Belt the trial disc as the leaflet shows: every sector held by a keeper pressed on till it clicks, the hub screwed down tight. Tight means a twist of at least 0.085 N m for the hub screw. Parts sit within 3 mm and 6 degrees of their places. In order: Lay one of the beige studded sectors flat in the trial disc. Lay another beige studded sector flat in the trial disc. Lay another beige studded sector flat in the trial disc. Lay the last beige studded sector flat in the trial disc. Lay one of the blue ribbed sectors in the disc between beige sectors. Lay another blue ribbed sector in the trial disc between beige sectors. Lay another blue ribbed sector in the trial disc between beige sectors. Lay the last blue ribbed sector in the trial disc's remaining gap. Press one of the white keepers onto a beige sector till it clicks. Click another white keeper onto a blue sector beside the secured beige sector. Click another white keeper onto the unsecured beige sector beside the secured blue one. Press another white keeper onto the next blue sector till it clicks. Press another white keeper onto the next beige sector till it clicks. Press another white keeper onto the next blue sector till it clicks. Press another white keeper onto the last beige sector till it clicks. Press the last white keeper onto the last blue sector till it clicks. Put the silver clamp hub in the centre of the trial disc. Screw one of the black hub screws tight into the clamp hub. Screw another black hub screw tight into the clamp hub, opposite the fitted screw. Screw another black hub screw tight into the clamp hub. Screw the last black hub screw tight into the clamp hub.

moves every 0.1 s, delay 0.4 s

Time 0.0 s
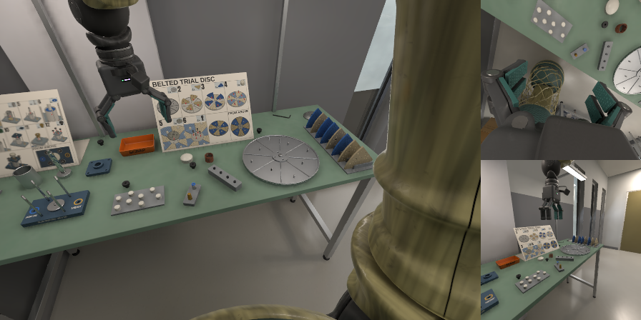C541 R440569362500600500585500552112e521454295 E469541

hold
B500500496
B500500485
B500500469
R502500500 B500500455
B500500443
R502499500 B500500435
R501499500 B500500429
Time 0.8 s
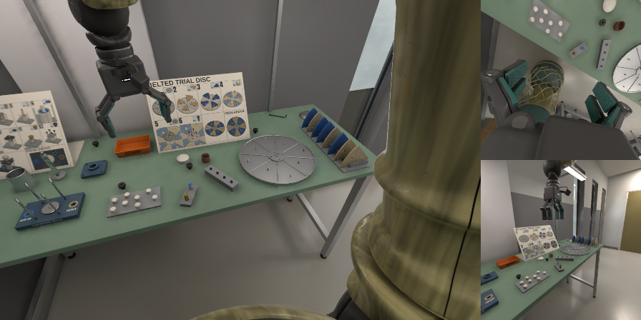C541 R440569362500600500585500552112e522454295 E469541

B500500427
R500500500 B500500428
B500500434
B500500443
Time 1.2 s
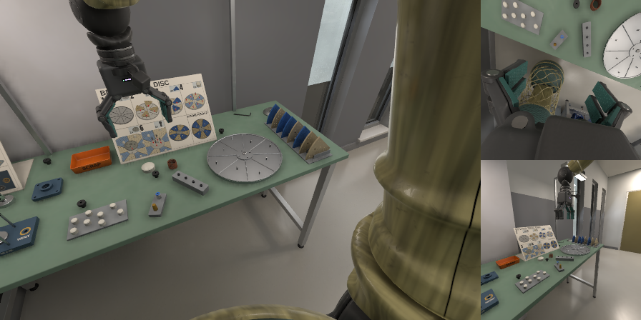C541 R441569363500600500585500552112e522453295 E469541

R499500499 B500500455
B500500469
R498500499 B500500484
R497500499 B505500496
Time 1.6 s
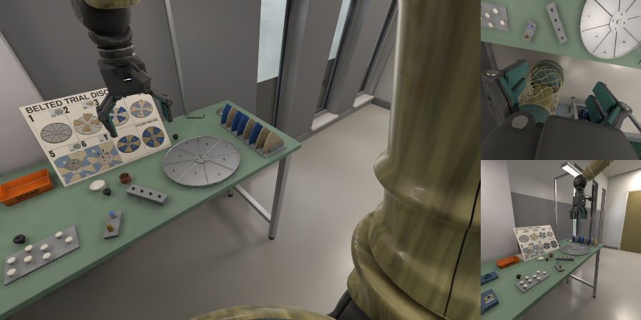C541 R441569363500600500585500552112e522454295 E469541

B517500501
B531500501
B544500500
B553500500
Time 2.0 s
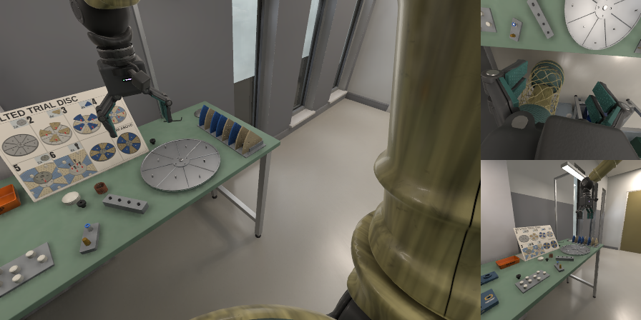C541 R440569363499600500585500552112e521454296 E469541

B558500500
B558500500
B553500500
B544500501
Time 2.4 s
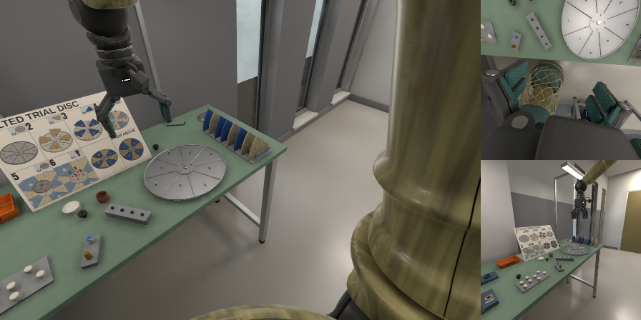C541 R440569362500600500585500552112e523454292 E469541

B532500501
B517500500
hold
hold
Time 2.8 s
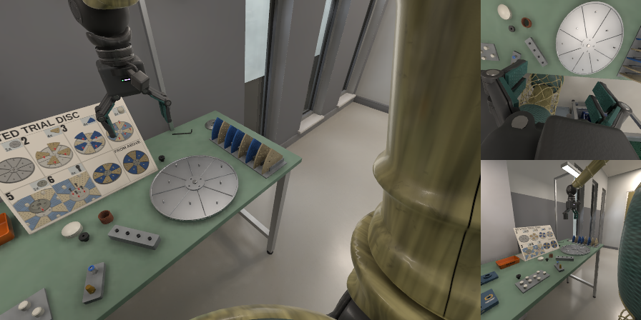C541 R440570362500600500585500552112e522454294 E469541

hold
hold
hold
hold
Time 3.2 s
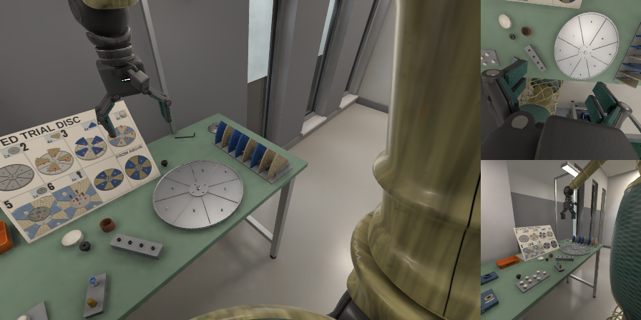C541 R440569363500600500585500552112e521454295 E469541

hold
hold
hold
R501501500499501500500e503501505
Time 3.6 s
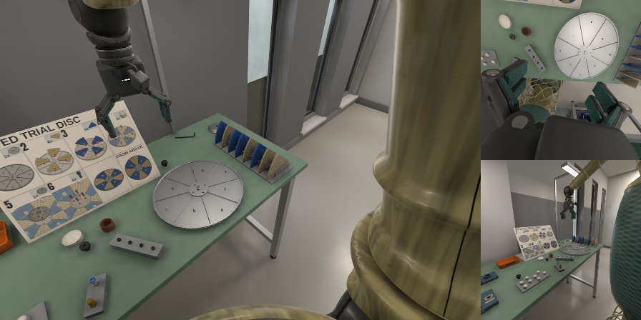C541 R440569363500600500585500552112e521454295 E469541

R502501501e506502509
R502502502499502499500e507502512
R502502503498502499500e508503514
R503502503498503499500e511503517
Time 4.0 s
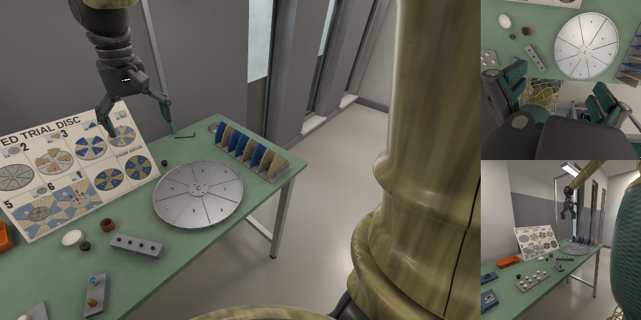C541 R441570363500600499586501551112e522454296 E469541

R504502504498503500500e513504520
R505503505498503500500e515505522
R506504506498504499500e516507524
R506504507498505499500e518509527
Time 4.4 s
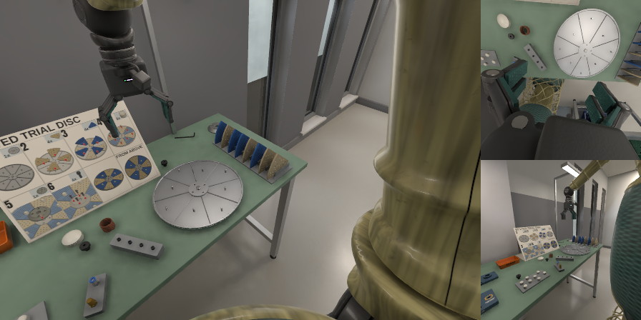C541 R442570364501600497587500549112e525455302 E469541

R506504508497505499500e519510529
R508504510497506499500e521512530
R510504511498507499500e523514531
R510504513499507499500e525516532
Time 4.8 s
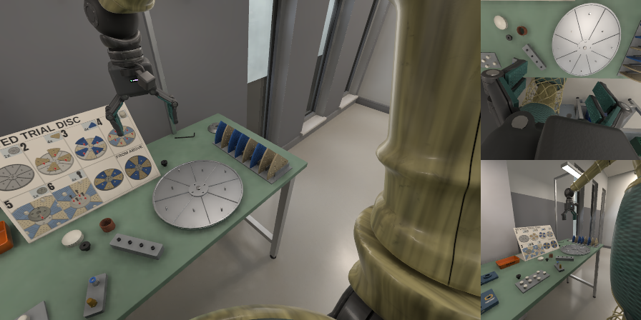C541 R444572367502600494590501543112e532458312 E469541

R511505514499507499500e525518533
R512506516499508499500e526520533
R513506518499509499500e527522533
R515506520499510499500e529524532
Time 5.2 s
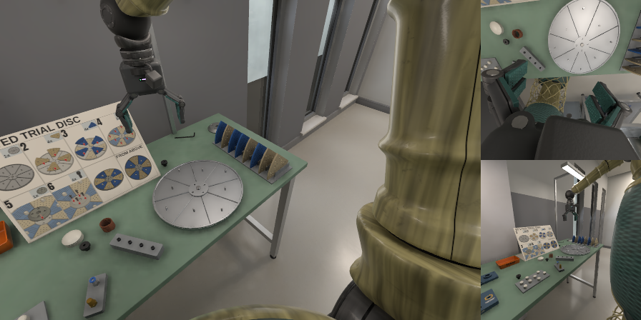C541 R448573371502600491594501535112e542463325 E469541

R516507521499511499500e529526531
R517508523500511500500e530527530
R518508524501512500500e531529528
R520509525501513499500e531530527
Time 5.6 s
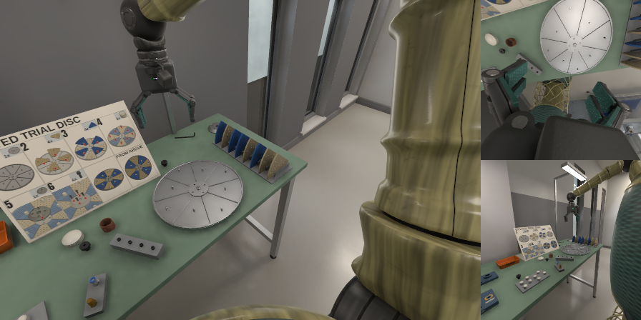C541 R454576379502599489598500522112e553473339 E469541

R522510526501513499500e531532525
R523510526501513500500e532532522
R524511526502514500500e531533519
R525511526502514499500e530532517
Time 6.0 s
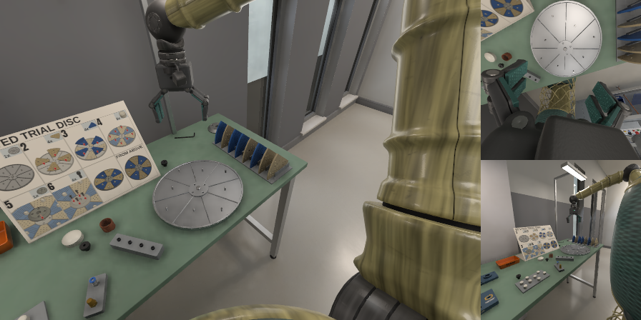C541 R462579390501599489600500503112e566485352 E469541

R526512526502515499500e529533515
R527512526502515499500e529532513
R528512525502514499500e528531510
R528512524502514499500e527530508
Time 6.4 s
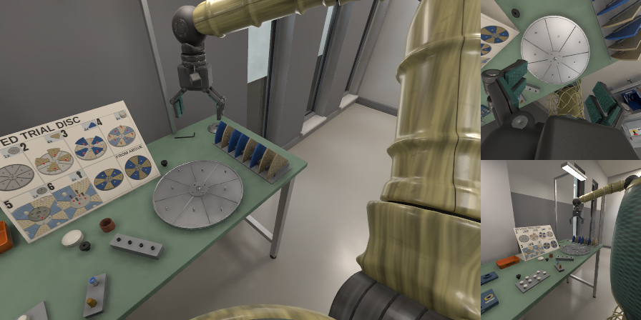C541 R472584401499600491599499483112e580499360 E469541

R528513522503514499500e526529506
R527512521503514499500e524526504
R526512519502513499500e522525503
R525511517502512499500e520524502
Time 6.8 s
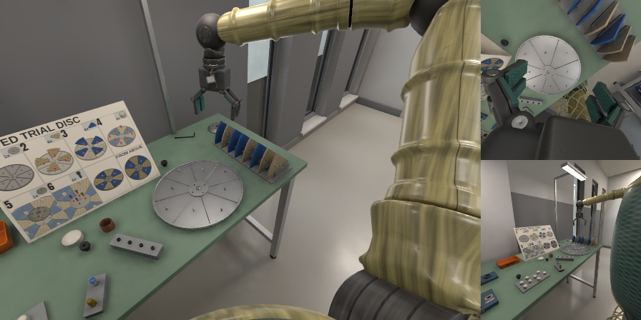C541 R484589412499600494592499462112e592513365 E469541

R524510515502512499500e519522501
R523509513502511499500e517519500
R520508511501509499500e515516499
R517508509501508499500e512514499
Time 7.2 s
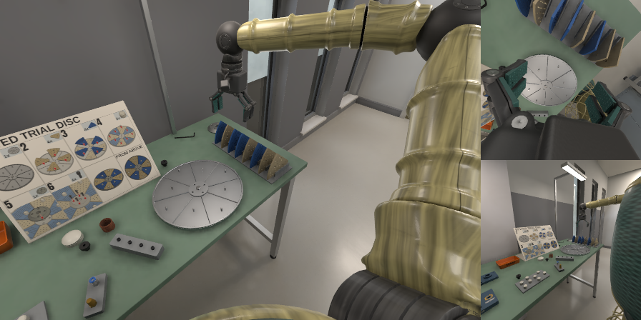C541 R497595422499600497582500442112e602524366 E469541

R515506508501507499500e510512499
R512504506501505499500e508509499
R509502504501504499500e506506499
R505502502
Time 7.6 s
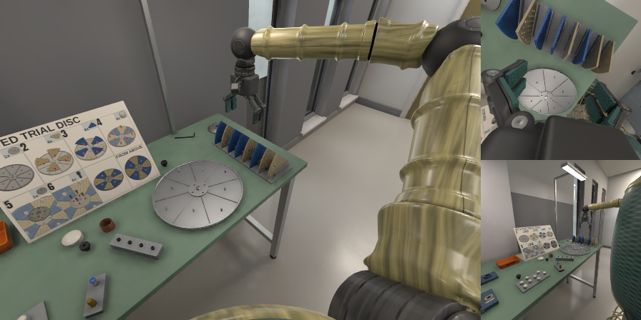C541 R506599427499600499573500431112e608531366 E469541

hold
hold
hold
hold
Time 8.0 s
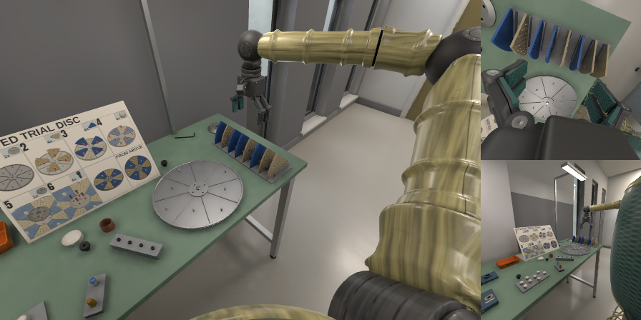C541 R509600429500600500569500428112e611534366 E469541

hold
R499499499
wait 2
R499501500500500500460
R499508500500500500460
R499517500500500500460
R499529499500501500460
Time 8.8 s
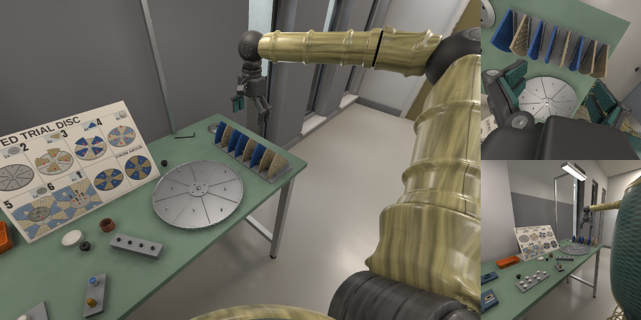C541 R509600428500600500570500428112e611534366 E469541

R499536499500501500462e500513505
R500531499
R500521500
R500509499
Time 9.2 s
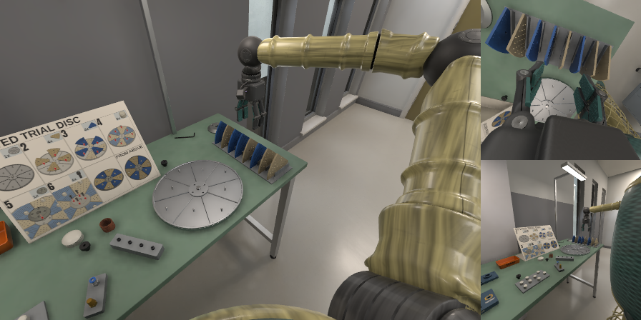C541 R509607429500600500569500428056e610536367 E469541

R499503499
hold
hold
R501505500501500500500
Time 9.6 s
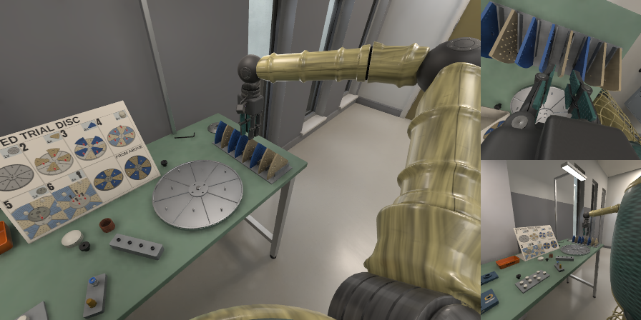C541 R509617429500600500569499428030e610539368 E469541

R503511500
R502518500
R501522500e501510503
R500521499
R500515499
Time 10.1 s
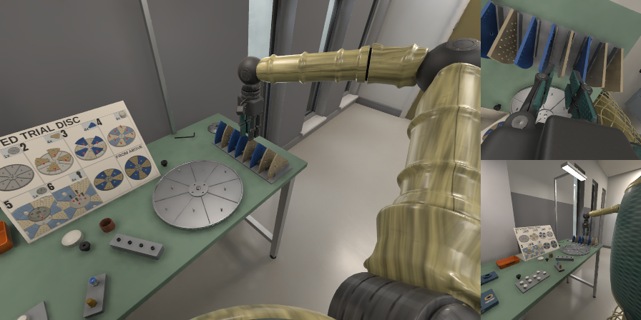C541 R509619429500600500569500428030e611540368 E469541

R499507499
R499501499
hold
hold
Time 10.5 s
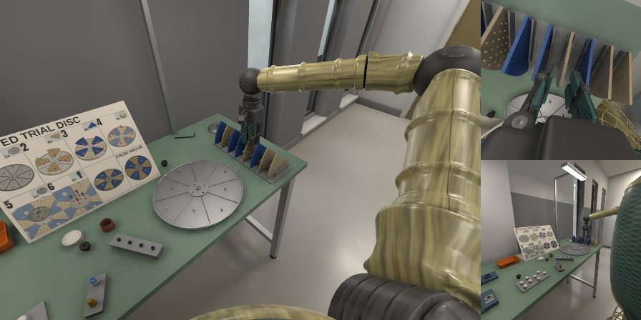C541 R510628429500600500569500428030e610543369 E469541

R500500499500500501470
hold
hold
R499499500
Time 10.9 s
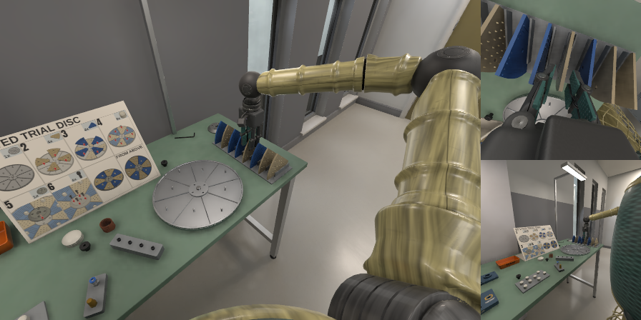C541 R510629429500600501569500428030e610543370 E469541

hold
hold
R500498499
R500490499
